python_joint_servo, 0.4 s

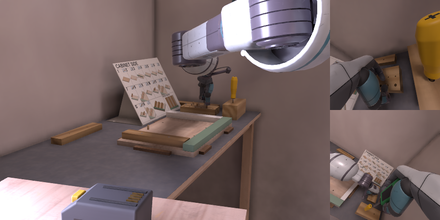R joints 146 66 -104 94 105 -69 0, 731 -388 1313, -1 0 -100, 88 47 0, 35, tips 6 27 151, 29 78 154, 7 87 155. L joints 101 -11 -94 43 65 -47 32, 884 -320 899, 0 0 -100, -86 51 0, 5, tips 25 -40 133, 27 -77 135, 9 -54 92. Torso joints 484. Base. Camera -449 855 1259, 80 -56 -21, -57 -82 0
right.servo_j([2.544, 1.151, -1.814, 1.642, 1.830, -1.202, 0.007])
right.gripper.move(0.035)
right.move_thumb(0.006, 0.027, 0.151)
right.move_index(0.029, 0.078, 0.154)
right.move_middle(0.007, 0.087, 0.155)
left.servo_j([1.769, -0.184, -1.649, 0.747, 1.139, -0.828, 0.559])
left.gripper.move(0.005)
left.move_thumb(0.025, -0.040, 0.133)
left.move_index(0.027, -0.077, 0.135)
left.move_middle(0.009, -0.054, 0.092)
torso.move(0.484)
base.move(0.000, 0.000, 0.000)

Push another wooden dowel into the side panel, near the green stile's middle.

right.servo_j([2.546, 1.151, -1.813, 1.643, 1.830, -1.203, 0.008])
right.gripper.move(0.020)
right.move_thumb(0.014, 0.060, 0.143)
right.move_index(0.030, 0.060, 0.147)
right.move_middle(0.007, 0.070, 0.148)
left.servo_j([1.759, -0.188, -1.650, 0.737, 1.132, -0.819, 0.558])
left.move_thumb(0.024, -0.041, 0.133)
left.move_index(0.027, -0.076, 0.135)
left.move_middle(0.009, -0.054, 0.093)
